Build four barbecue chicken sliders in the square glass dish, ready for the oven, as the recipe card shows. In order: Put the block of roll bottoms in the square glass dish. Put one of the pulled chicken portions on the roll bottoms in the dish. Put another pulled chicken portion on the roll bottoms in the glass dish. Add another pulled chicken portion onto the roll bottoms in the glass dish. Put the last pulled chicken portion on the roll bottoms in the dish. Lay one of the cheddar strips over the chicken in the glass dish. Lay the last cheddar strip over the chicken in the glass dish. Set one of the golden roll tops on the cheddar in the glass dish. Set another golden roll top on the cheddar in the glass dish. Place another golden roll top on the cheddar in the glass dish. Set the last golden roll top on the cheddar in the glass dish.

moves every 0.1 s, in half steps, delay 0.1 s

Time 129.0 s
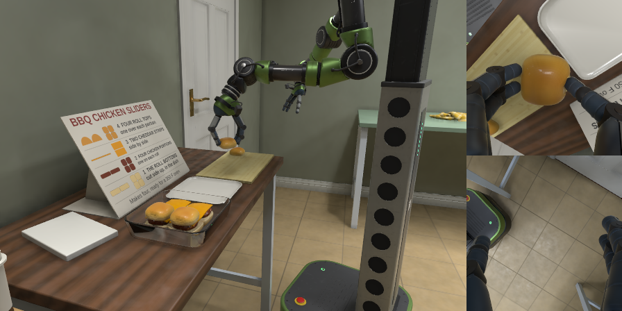C516 R583570718467593485471506596126t500425646i512574647m488574647e617476671 L495569520501600501411501455050t500533645i512466647m488465647e594505507

L460504355498456502500
L462506353498456502500
L464506352498456502500
L466508350498456500500
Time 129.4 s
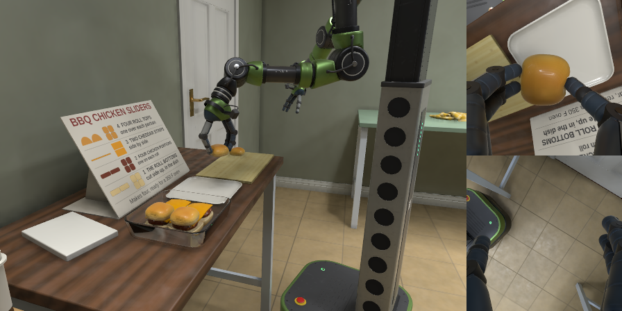C516 R583570718467593485471506596126t500425646i512574647m488574647e617476671 L489569497500600501424501435050t500533645i512466647m488465647e589506513

L470510350498456500500
L472510351496458499500
L474512351496458499500
L476512355498460500500
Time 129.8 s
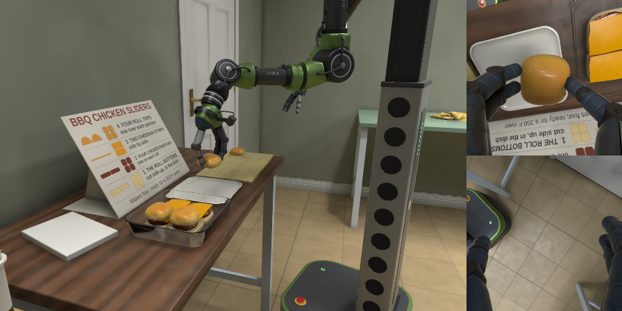C516 R583570718467593485471506596126t500425646i512574647m488574647e617476671 L484570474500600501442501419050t500533645i512466647m488465647e577507514

L479512362498462500500
L484510381498466500500
L489508408498474500500
L492506438498482500500
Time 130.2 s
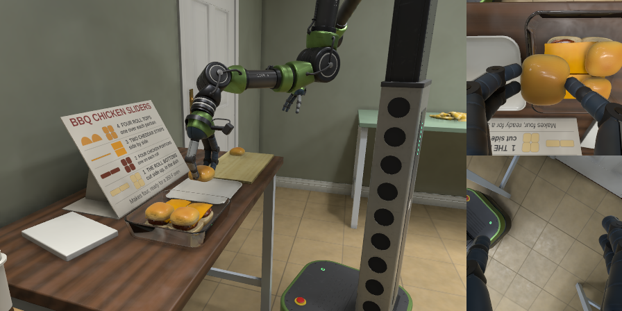C516 R583570718467593485471506596126t500425646i512574647m488574647e617476671 L480572453500600501460501408050t500533645i512466647m488465647e565507508

L497502465
hold
hold
hold
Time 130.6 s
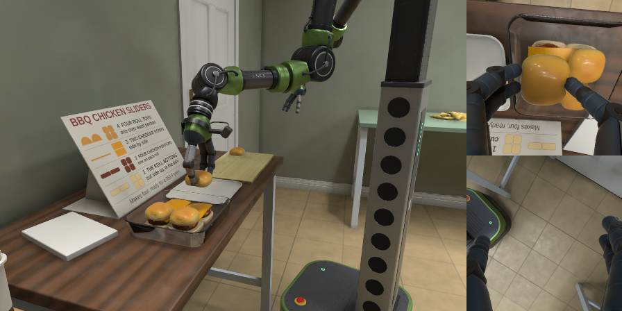C516 R583570718467593485471506596126t500425646i512574647m488574647e617476671 L480573447501600500465501406050t500533645i512466647m488465647e560506505

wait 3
L502500500
hold
L502500500
hold
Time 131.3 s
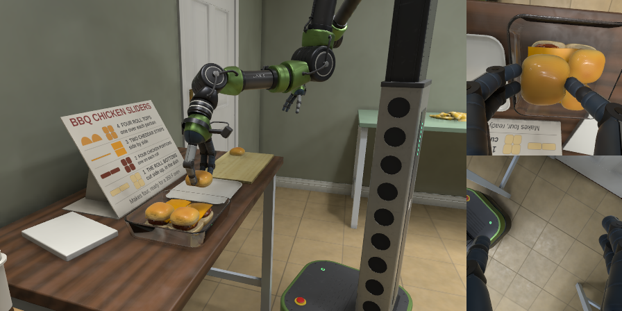C516 R583570718467593485471506596126t500425646i512574647m488574647e617476671 L480573447501600500465500406050t500533645i512466647m488465647e560506505

hold
L500516500
L498532500
L498556500
L498570500500502502500
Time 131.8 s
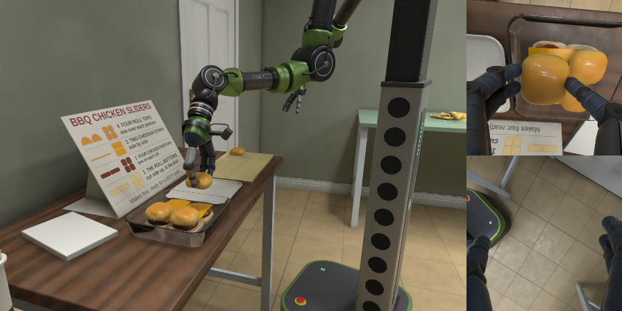C516 R583570718467593485471506596126t500425646i512574647m488574647e617476671 L480575447501600500465500406050t500533645i512466647m488465647e560506505

L498572500
L500564500
L500550500
L502540500
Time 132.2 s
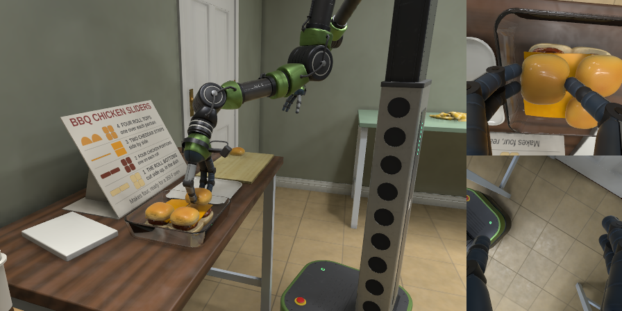C516 R583570718467593485471506596126t500425646i512574647m488574647e617476671 L479586447500600500464500407050t500533645i512466647m488465647e558506504

L502524500t500502500i500499500m500499500
L504512503t500506500i500496500m500496500
L503504505t500508500i500494500m500495500
Lt500507500i500494500
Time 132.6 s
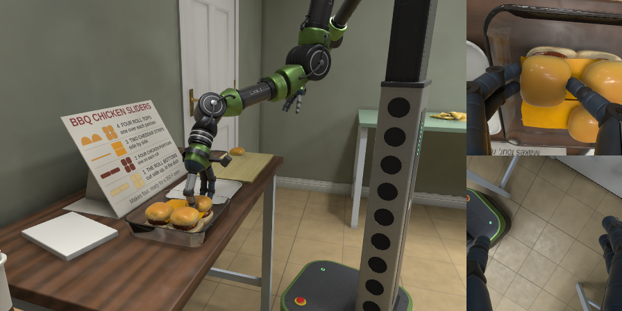C516 R583570718467593485471506596126t500425646i512574647m488574647e617476671 L479591447500600500464500407054t500535645i512465647m488464647e556505503

L504500503t500505500m500497500
Lt500502500
Lm500499500
hold
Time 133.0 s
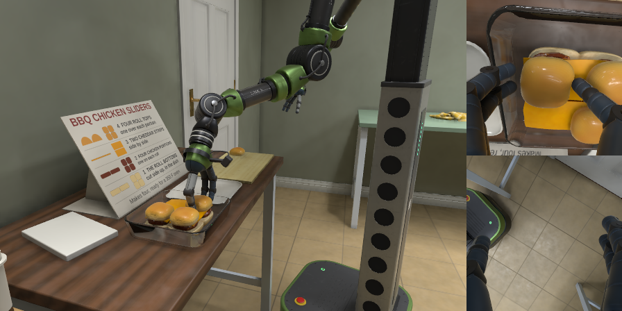C516 R583570718467593485471506596126t500425646i512574647m488574647e617476671 L480591448500600500464500407065t500542645i512459647m488460647e557505503

hold
L500482500
L500462500500498500500
L500434500
L501416506
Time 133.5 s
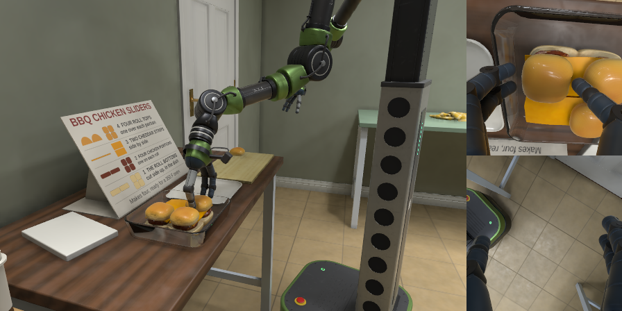C516 R583570718467593485471506596126t500425646i512574647m488574647e617476671 L479588448500600500465500406065t500542645i512459647m488459647e558506504

L500404530500502500500
L499408563500504498500t500504500i500496500m500496500
L500432599502508498500
L499462625502508498500m500496500
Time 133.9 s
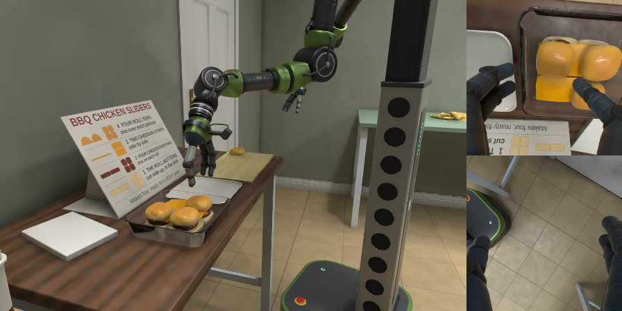C516 R583570718467593485471505596126t500425646i512574647m488574647e617476671 L479573454500600499464499407069t500544645i512458647m488458647e562506507

L501486639502508500500
L502500646502508500500
L506504646502508500500
L506504646
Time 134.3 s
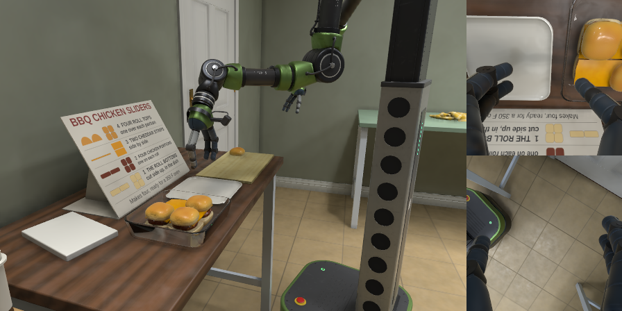C516 R583570718467593485471506596126t500425646i512574647m488574647e617476671 L479570477500600500459500409073t500545645i512456647m488455647e569507511

L510504645502506500500
L512504645
L516506646502504498500
L516504646
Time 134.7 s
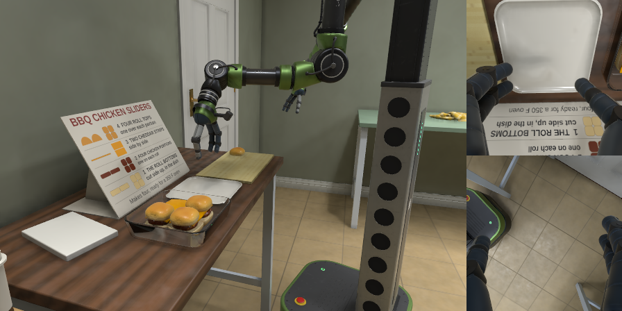C516 R583570718467593485471506596126t500425646i512574647m488574647e617476671 L480571500500600499457499410073t500546645i512456647m488455647e574507512

L518504646
L520504644
L524504645
L529504643
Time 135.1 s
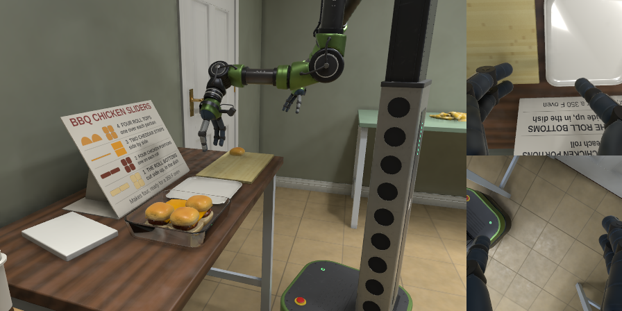C516 R583570718467593485471506596126t500425646i512574647m488574647e617476671 L483572524500600499456500410073t500546645i512456647m488455647e573507513

L531504644502498500500
L532504644
L534504644502496500500
L537504642502496498500
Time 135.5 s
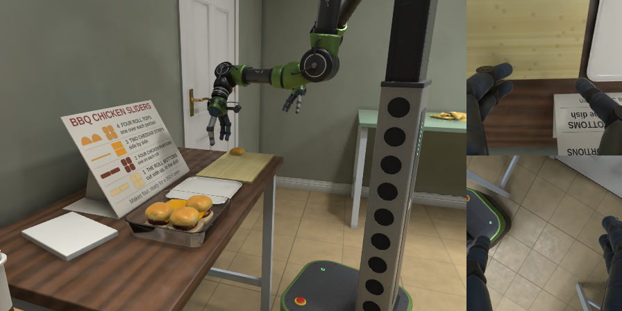C516 R583570718467593485471506596126t500425646i512574647m488574647e617476671 L488572547500600499457499410073t500546645i512456647m488455647e568507515

L541504641502494498500
L543504641502494498500
L545502642502492498500
L545502638502492498500
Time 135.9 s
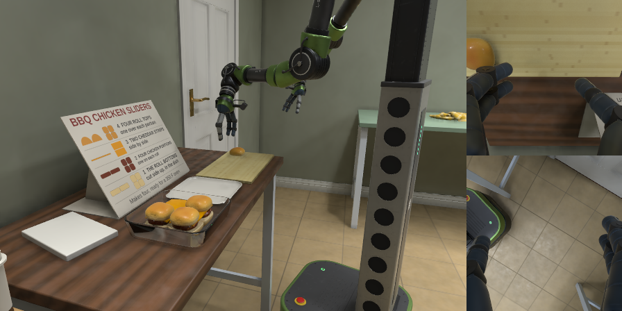C516 R583570718467593485471506596126t500425646i512574647m488574647e617476671 L494573571500600500459499409073t500546645i512456647m488455647e562506524

L546502632502492498500
L544502619500492498500
L537500596
L529500569500494500500
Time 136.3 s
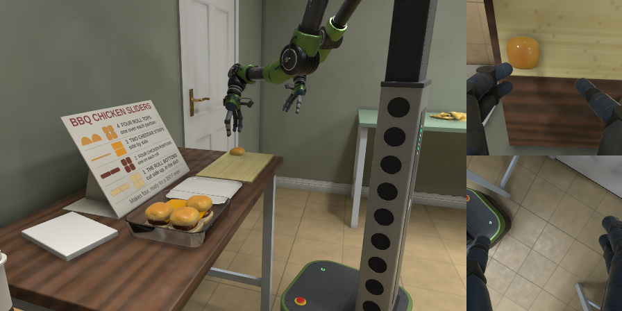C516 R583570718467593485471506596126t500425646i512574647m488574647e617476671 L501574592500600500464500407073t500546645i512456647m488455647e557503536

L517500539
hold
L504498503
hold
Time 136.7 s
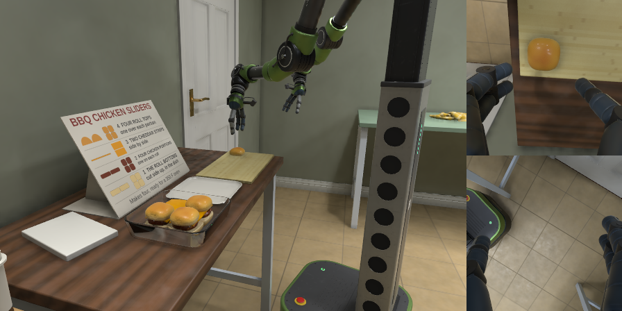C516 R583570718467593485471506596126t500425646i512574647m488574647e617476671 L504574599500600499466499406073t500546645i512456647m488455647e555500543

hold
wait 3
L499498496
hold
hold
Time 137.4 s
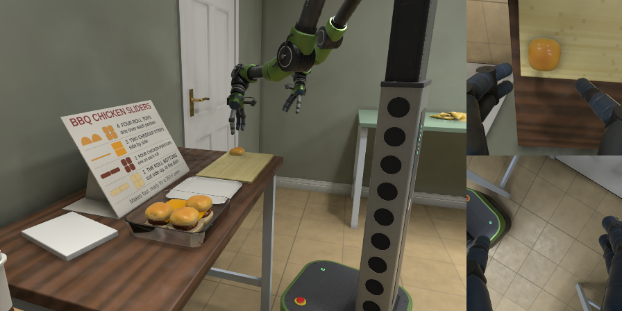C516 R583570718467593485471506596126t500425646i512574647m488574647e617476671 L504574599500600500465500406073t500546645i512456647m488455647e555500543

hold
hold
L503516496
L505538497
L507568495
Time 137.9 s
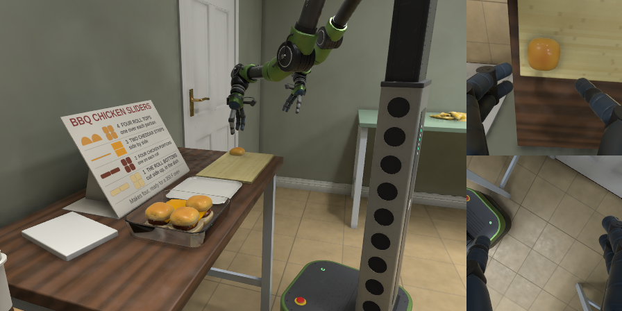C516 R583570718467593485471506596126t500425646i512574647m488574647e617476671 L504574599500600500466500406073t500546645i512456647m488455647e555500543

L506588497502502500500
L505596497
L503590496t500495500i500504500m500504500
L503572496502500500500i500510500m500510500
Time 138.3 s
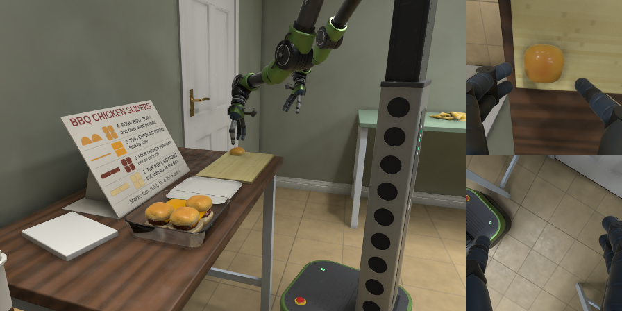C516 R583570718467593485471506596126t500425646i512574647m488574647e617476671 L505587599500600500465500406073t500546645i512456647m488455647e553498546

L503554496t500495500i500505500m500505500
L503532496t500495500i500505500m500505500
Lt500495500i500503500m500504500
Lt500497500m500503500
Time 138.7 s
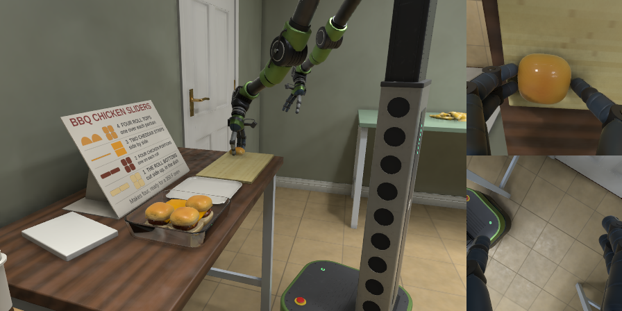C516 R583570718467593485471506596126t500425646i512574647m488574647e617476671 L505597599500600500465500406061t500540645i512462647m488462647e549495552

Lt500497500i500504500m500503500
Lt500497500m500503500
Li500504500
Lt500497500i500504500m500504500
Li500505499
L499490496
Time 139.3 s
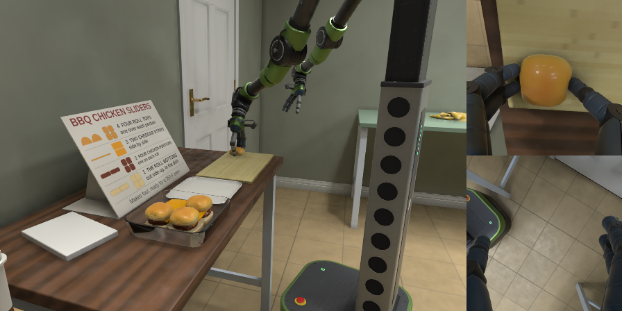C516 R583570718467593485471506596126t500425646i512574647m488574647e617476671 L505598599500600501465501406054t500536645i512465647m488465647e549495552

L499472496
L497446495498500500500t500500499i500501500m500501500
L497418492t500499500
L489400476
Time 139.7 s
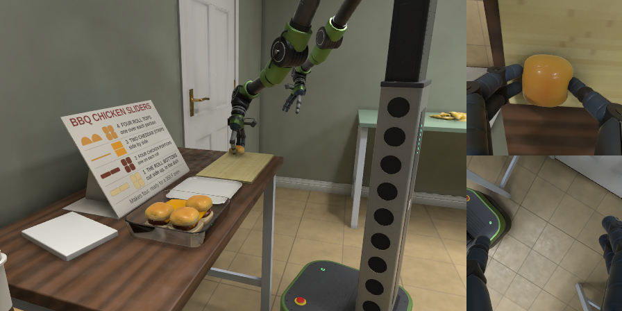C516 R583570718467593484471506596126t500425646i512574647m488574647e617476671 L505595598500600500465500406051t500535645i512468646m488467647e551496550

L477394450t500499500
L461410420
L448438394500502500500
L440466377
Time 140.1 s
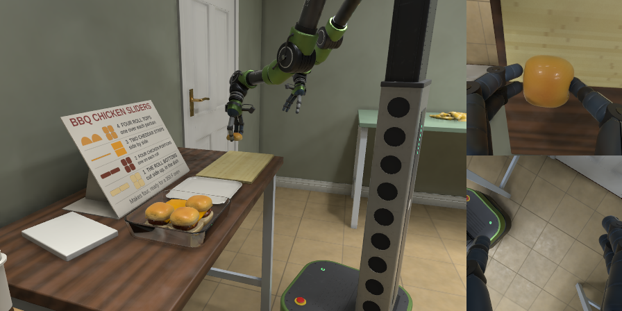C516 R583570718467593484471506596126t500425646i512574647m488574647e617476671 L502579593500600500465500406051t500535645i512467646m488467647e555501540

L438484368500502500500
L440490364
L442494363
L444494363
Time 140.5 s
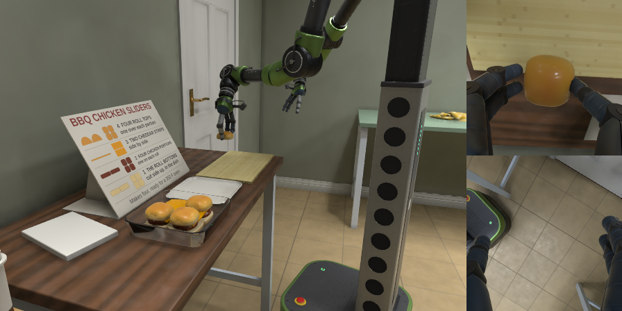C516 R583570718467593484471506596126t500425646i512574647m488574647e617476671 L492575573501600500464501407051t500535645i512467646m488467647e558505528

L449496362500502502500
L451496360
L453496358
L455496358
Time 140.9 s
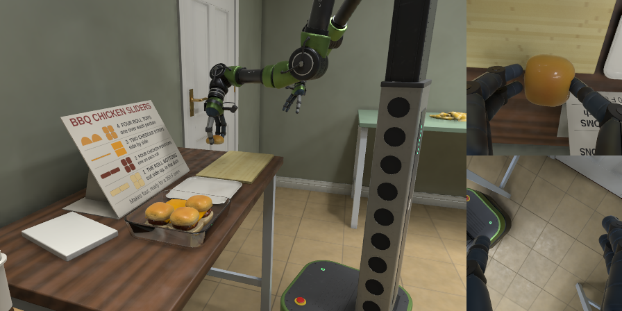C516 R583570718467593484471506596126t500425646i512574647m488574647e617476671 L483574551501600501463501407051t500535645i512467646m488467647e561506520

L457496357
L461498357
L463496358
L466496356
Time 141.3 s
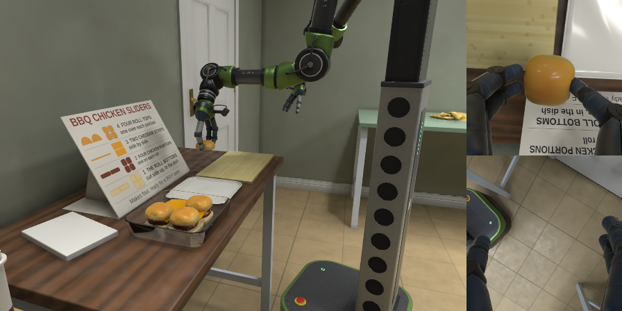C516 R583570718467593485471506596126t500425646i512574647m488574647e617476671 L476573528501600501463501407051t500535645i512467646m488467647e563507516

L468496356
L470498354
L470498354
L472498355498498502500
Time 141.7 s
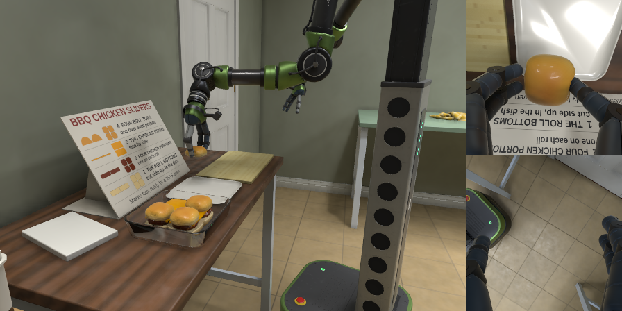C516 R583570718467593485471506596126t500425646i512574647m488574647e617476671 L471573506501600501463501407051t500535645i512467646m488467647e563507513

L474498355
L476498353
L478496354
L479498358
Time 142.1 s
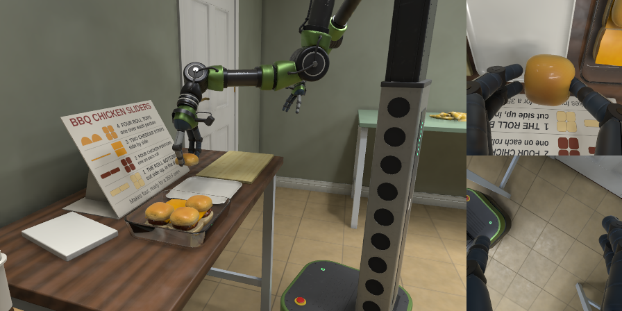C516 R583570718467593485471506596126t500425646i512574647m488574647e617476671 L466573482500600501464501407051t500535645i512467646m488467647e558506510

L483498364498498500500
L488498385
L492498410
L496498441
